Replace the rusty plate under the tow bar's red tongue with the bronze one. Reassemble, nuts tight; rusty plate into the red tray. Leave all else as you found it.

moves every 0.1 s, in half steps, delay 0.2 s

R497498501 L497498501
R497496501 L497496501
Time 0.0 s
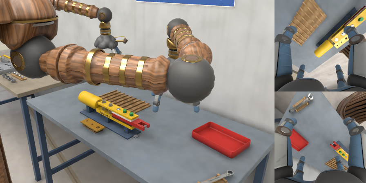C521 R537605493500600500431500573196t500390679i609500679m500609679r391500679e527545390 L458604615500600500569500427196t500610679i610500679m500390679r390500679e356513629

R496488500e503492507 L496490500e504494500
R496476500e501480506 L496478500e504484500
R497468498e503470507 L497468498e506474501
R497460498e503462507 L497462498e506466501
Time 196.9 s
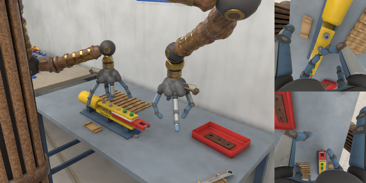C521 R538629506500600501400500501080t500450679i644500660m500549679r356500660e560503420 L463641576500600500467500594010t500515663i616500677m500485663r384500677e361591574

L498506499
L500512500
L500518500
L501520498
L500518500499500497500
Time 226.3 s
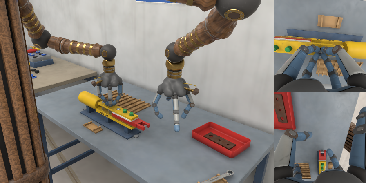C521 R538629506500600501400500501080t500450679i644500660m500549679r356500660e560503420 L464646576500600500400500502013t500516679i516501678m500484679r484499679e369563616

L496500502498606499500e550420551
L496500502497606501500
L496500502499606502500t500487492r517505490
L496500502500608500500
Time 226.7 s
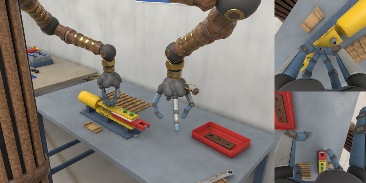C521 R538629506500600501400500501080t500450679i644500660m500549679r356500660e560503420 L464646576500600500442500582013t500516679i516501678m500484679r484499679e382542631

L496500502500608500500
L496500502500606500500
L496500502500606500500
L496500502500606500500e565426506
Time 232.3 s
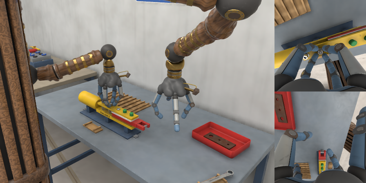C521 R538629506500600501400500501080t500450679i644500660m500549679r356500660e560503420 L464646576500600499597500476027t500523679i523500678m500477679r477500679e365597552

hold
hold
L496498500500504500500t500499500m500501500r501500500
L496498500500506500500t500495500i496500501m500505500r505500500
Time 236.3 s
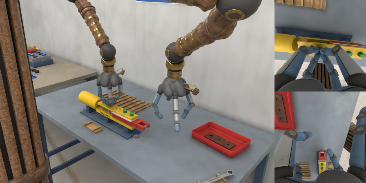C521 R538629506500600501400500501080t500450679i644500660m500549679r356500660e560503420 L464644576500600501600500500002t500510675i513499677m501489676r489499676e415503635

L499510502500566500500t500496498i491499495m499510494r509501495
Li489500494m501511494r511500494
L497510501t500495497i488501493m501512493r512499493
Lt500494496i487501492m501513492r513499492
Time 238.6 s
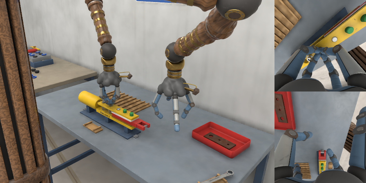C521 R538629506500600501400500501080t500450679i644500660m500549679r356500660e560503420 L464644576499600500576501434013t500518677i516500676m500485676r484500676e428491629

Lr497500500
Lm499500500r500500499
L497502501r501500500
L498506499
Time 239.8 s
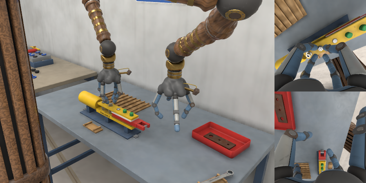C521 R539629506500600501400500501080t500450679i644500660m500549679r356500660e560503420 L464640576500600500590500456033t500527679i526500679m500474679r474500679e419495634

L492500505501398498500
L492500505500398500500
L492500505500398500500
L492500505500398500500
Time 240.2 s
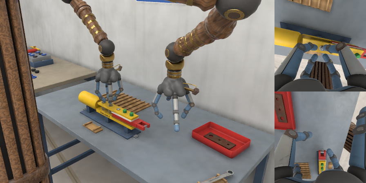C521 R538629506500600501400500501080t500450679i644500660m500549679r356500660e560503420 L462640578500600500592500540033t500527679i526500679m500474679r474500679e400512639

L492500505500398500500
L490500505502398501500
L490500505503398499500
L492500505501398498500e449562479
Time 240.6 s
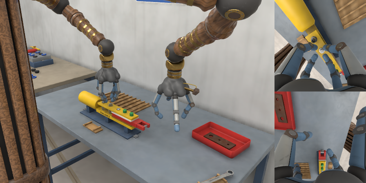C521 R538629506500600501400500501080t500450679i644500660m500549679r356500660e560503420 L462640579500600499545501589033t500527679i526500679m500474679r474500679e389523638

L492500505500398500500
L492500505500400500500
L492500505502400501500
L492500505502398501500
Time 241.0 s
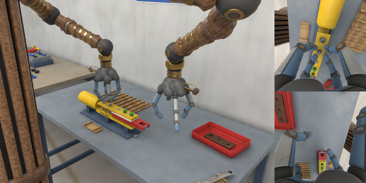C521 R538629506500600501400500501080t500450679i644500660m500549679r356500660e560503420 L460640580500600499459500591033t500527679i526500679m500474679r474500679e373541632

L492500505501398498500
L492500505501398498500
L492500505502402501500e470562447
L493500503502410501500e482544462
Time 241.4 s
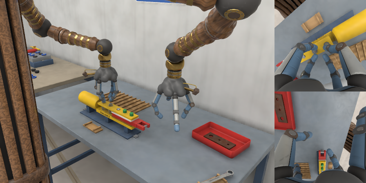C521 R538629506500600501400500501080t500450679i644500660m500549679r356500660e560503420 L459640581500600499410500544033t500527679i526500679m500474679r474500679e365553624

L493500503500416500500
L495500504500412500500
L492498505502404501500
L491500503502400501500
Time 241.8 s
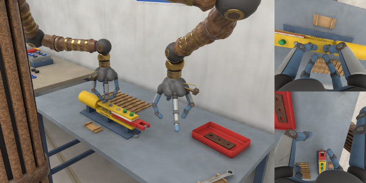C521 R538629506500600501400500501080t500450679i644500660m500549679r356500660e560503420 L458640583500600499406500466033t500527679i526500679m500474679r474500679e357569610

L492500505503398499500e486558418
L492500505503398499500e493554415
L492498505502398501500e501552410
L492500505500398500500
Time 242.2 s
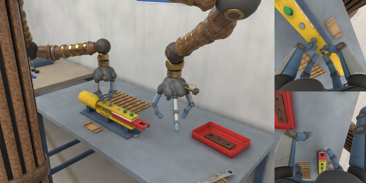C521 R538629506500600501400500501080t500450679i644500660m500549679r356500660e560503420 L456640584500600499457500410033t500527679i526500679m500474679r474500679e353582591

L492500505502398501500
L492500505502398501500
L492500505502400501500
L491504503502400501500
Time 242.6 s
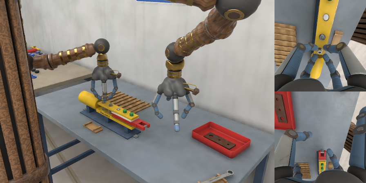C521 R538629506500600501400500501080t500450679i644500660m500549679r356500660e560503420 L455640585500600499525499403033t500527679i526500679m500474679r474500679e353590575

L491508503502400501500
L491514506502402501500
L492518505502406501500
L493516503502426501500e503504488
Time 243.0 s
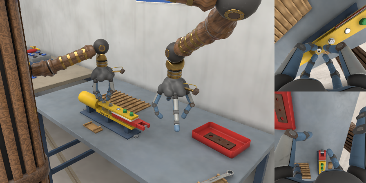C521 R538629506500600501400500501080t500450679i644500660m500549679r356500660e560503420 L454641586500600499586500449033t500527679i526500679m500474679r474500679e356595558

L494510501500450500500e495498511
L496506502501474498500e496496514
L497502501
L497498498500500500500
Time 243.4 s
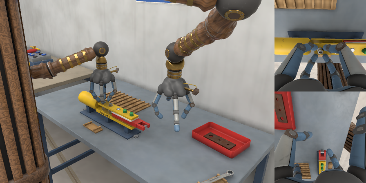C521 R538629506500600501400500501080t500450679i644500660m500549679r356500660e560503420 L453645587500600500600500506033t500527679i526500679m500474679r474500679e356596556

hold
Lt500499500i498500500m500502500r502500500
L500500500500502500500t500495500i494500500m500505500r506500500
L500498500500504500500
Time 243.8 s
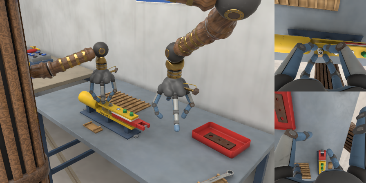C521 R538629506500600501400500501080t500450679i644500660m500549679r356500660e560503420 L453645587500600500600500508033t500527679i526500679m500474679r474500679e356596556

L498498499500506500500t500495500i494500500m500505500r506500500
L497498501501506498500t500495500i494500500m500506500r506500500
L497500501501504498500t500495500i494500500m500506500r506500500
L497500501500508500500t500495500i494500499m500506499r507500499
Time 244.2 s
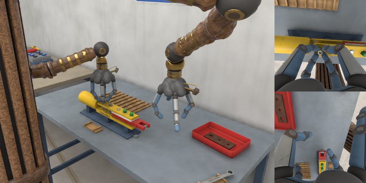C521 R538629506500600501400500501080t500450679i644500660m500549679r356500660e560503420 L454645587500600500600500504023t500521679i520500679m500479679r480500679e356596557

L496500500500540500500t500495500m500501499r501500499
L497500501498582499500t500499499i496500498m501504498r505500497
L497500501498602499500t500495496i489500494m501511494r511500494
L497500501500606500500t500490493i483500490m501518490r518500490
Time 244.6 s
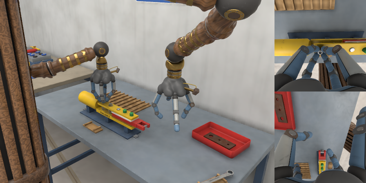C521 R538629506500600501400500501080t500450679i644500660m500549679r356500660e560503420 L454645587500600501598500481016t500517680i517500680m499482680r482500680e354594562

L497500501500606500500t500488493i480500488m501520488r521500488
L497498501498606499500i481499489m501519490
L497498501498606499500
L497498501498606499500m502518490
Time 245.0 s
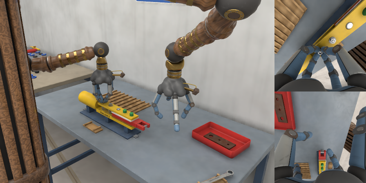C521 R538629506500600501400500501080t500450679i644500660m500549679r356500660e560503420 L454645587499600501562501421013t500516678i515501679m499484679r484500679e351589576

L497498501498608499500e503436602
L497498501498608499500
L497498501498606499500
L497498501498606499500
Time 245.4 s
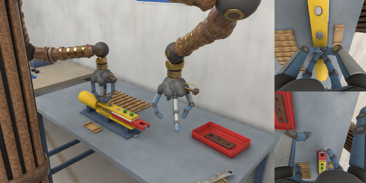C521 R538629506500600501400500501080t500450679i644500660m500549679r356500660e560503420 L454645587500600501484501401013t500516678i515501679m499484679r484500679e350577598

L497498501498606499500e530422583
L497498501497606501500
L497498501499606502500
L497498501500606500500
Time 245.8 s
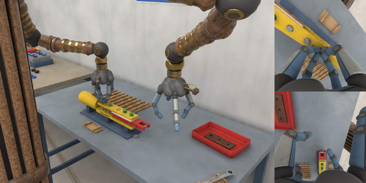C521 R538629506500600500400500501080t500450679i644500660m500549679r356500660e560503420 L454645587500600500411500454013t500516678i515501679m499484679r484500679e357557621

L497498501498606499500
L497498501498606499500e551418550
L497498501500606500500i482497489r519501489
L499498502500606500500
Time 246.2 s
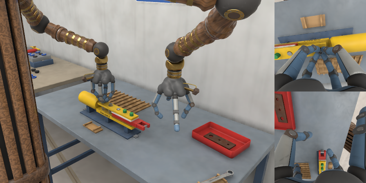C521 R538629506500600500400500501080t500450679i644500660m500549679r356500660e560503420 L454645587500600500406500534013t500516678i515502679m499484679r484500679e367539633

L499498502499606502500
L497498501499606502500
L497498501498606499500e565424518
L497498501498608499500
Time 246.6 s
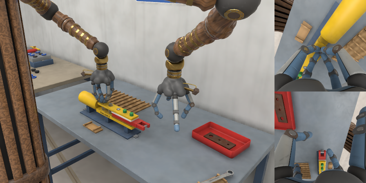C521 R538629506500600500400500501080t500450679i644500660m500549679r356500660e560503420 L454645587500600500451499587013t500516678i516501679m500484679r484500679e377527639

L497498501500608500500
L497498501500606500500
L497498501500606500500e575432494
L497498501500606500500
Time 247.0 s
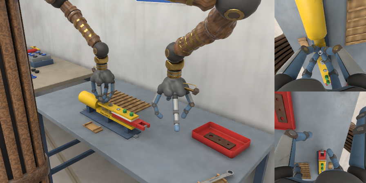C521 R538629506500600500400500501080t500450679i644500660m500549679r356500660e560503420 L454645587500600500532500595013t500516678i516501679m500484679r484500679e392511641

L497498501500606500500
L497498501500606500500
L497498501500602500500e556460479
L497498501500596500500i481497489r519503489e525480490
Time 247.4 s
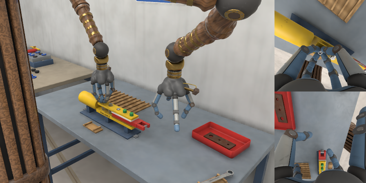C521 R538629506500600500400500501080t500450679i644500660m500549679r356500660e560503420 L454645587500600500591500542013t500516678i516501679m499484679r484499679e408497639

L497498501500592500500e507496497
L497498501500592500500e500502500
L497498501498580499500e500500500
L497498501498546499500
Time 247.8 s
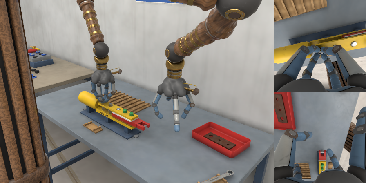C521 R538629506500600500400500501080t500450679i644500660m500549679r356500660e560503420 L454645587500600500591500459013t500516678i515500679m499484679r484500679e415492636

hold
hold
hold
L497498501501496498500t500493496i488498493m502512493r513501493
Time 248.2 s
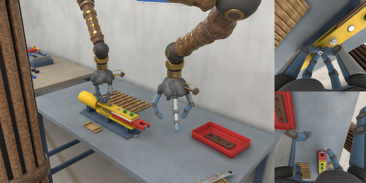C521 R538629506500600501400500501080t500450679i644500660m500549679r356500660e560503420 L454645587500600500575500434013t500516678i515500679m499484679r484500679e416491636

L497498501501494498500t500498499i497500499m501503499r503500499
L497498501500494500500t500501500i501500500m500499500r499500500
L497498501500486500500t500501500i502500500m500499500
L496500500500450500500t500502499i502500499m500498499r499500499
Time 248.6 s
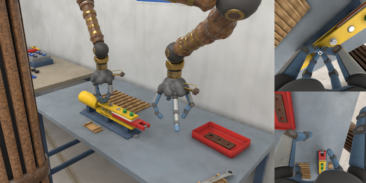C521 R538629506500600501400500501080t500450679i644500660m500549679r356500660e560503420 L454645587500600500576500436014t500516678i515500679m499483679r483500680e415491636

L496500500500412500500t500503500i503500500m500498499r499501499e430554524
L494500501500394500500t500505500i506499500m500495499r494501499
L494500501501392498500t500504501i506499500m501495500r495501499
L496500500501394498500i504499500m501497500r497500500
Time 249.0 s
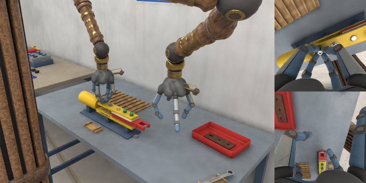C521 R539629506500600501400500501080t500450679i644500660m500549679r356500660e560503420 L454645587500600500595500468019t500519678i518501679m499480679r481500680e407497639

L497500498501394498500r499500500
L498500499500392500500t500501500
L498500499500394500500
L498500499502394501500
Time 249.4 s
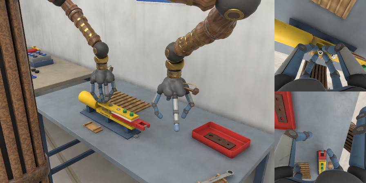C521 R538629506500600501400500501080t500450679i644500660m500549679r356500660e560503420 L454645587500600500582500557027t500523679i523500679m499476679r476500679e386517641

L497500498503394499500
L496500500501394498500
L497500498500394500500
L498500499500394500500
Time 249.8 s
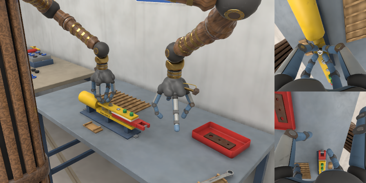C521 R538629506500600501400500501080t500450679i644500660m500549679r356500660e560503420 L454645587500600500524500597027t500523679i523500679m499476679r476500679e375529638

L498500499501394498500
L498500499502394501500
L498500499502394501500
L498500499502394501500
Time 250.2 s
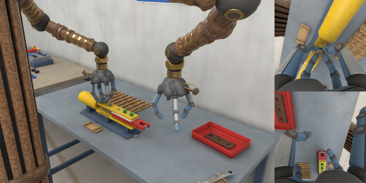C521 R538629506500600501400500501080t500450679i644500660m500549679r356500660e560503420 L454645587500600499445501583027t500523679i523500679m499476679r476500679e362546629

L498500499501392498500
L498500499501392498500
L497500498502394501500
L498500499502394501500
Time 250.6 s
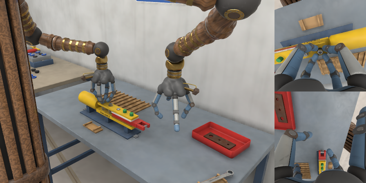C521 R538629506500600501400500501080t500450679i644500660m500549679r356500660e560503420 L454645587500600499400500505027t500523679i523500679m499476679r476500679e352568610

L498500499502394501500
L497500501502394501500
L497500498502394501500
L498500499503394499500
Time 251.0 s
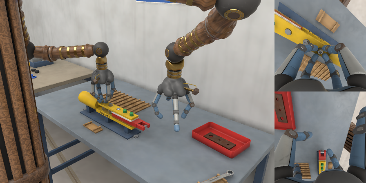C521 R538629506500600501400500501080t500450679i644500660m500549679r356500660e560503420 L454645587500600499429499430027t500523679i523500679m499476679r476500679e350582590

L498500499503394499500
L497500498502394501500
L497500498502394501500
L497498501502394501500
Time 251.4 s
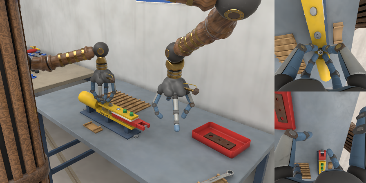C521 R538629506500600501400500501080t500450679i644500660m500549679r356500660e560503420 L454645587500600499493500400027t500523679i523500679m499476679r476500679e351590573

L497498501500396500500
L497500501500396500500
L496500500502398501500
L497500498502402501500
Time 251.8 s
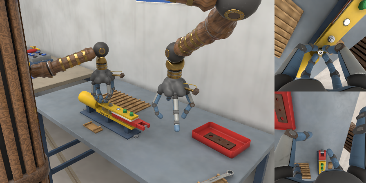C521 R538629506500600501400500501080t500450679i644500660m500549679r356500660e560503420 L454645587500600499569499427027t500523679i523500679m499476679r476500679e356596557

L498498499502404501500e518506469
L498498499500432500500
L497500501500472500500
hold
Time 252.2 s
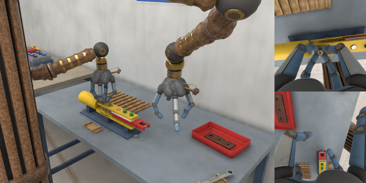C521 R538629506500600501400500501080t500450679i644500660m500549679r356500660e560503420 L454645587500600500600500502027t500523679i523500679m499476679r476500679e359597549

hold
L497498498500504500500i499500500m501501500r501500500
L497498498500506500500t500496500i495500500m501505500r505500500
L496498500501506498500e498500511
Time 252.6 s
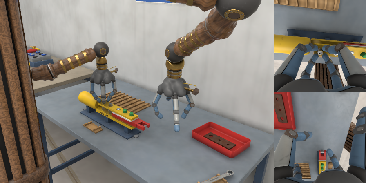C521 R538629506500600501400500501080t500450679i644500660m500549679r356500660e560503420 L454645587500600500600500508027t500523679i523500679m499476679r476500679e359597549

L497498501501512498500t500496500i495500500m500505500r506500500e495498516
L497498501500546500500t500496501i494500500m500505500r506500500
L497500501500584500500t500496501i494500500m500503500r506500500
L496500500500602500500t500495500i494500499m500500499r501500499
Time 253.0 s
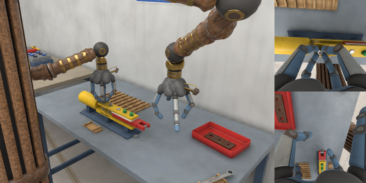C521 R538629506500600501400500501080t500450679i644500660m500549679r356500660e560503420 L454645587500600500600500502019t500519679i519500679m500481679r481500679e358597551

L496500500500606500500t500498499i497501498m500503499r504499498
L497502501498606499500t500494496i490501494m500509495r511499494e484484559
L496500500498606499500t500490494i484501491m500516492r517499491
L496500500498608499500t500487492i480501488m500519489r521499488
